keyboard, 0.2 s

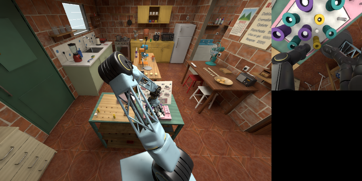R 176 774 589, 5 100 -5, 68 -7 -73, 31, tips 0 -29 176, 30 118 163, 0 26 178, -30 114 166. Base. Head -15 41. Camera 1766, 0 65 76, 100 0 0

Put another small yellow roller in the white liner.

> a20 r20 s1 index 0 2 -1 middle 0 1 0
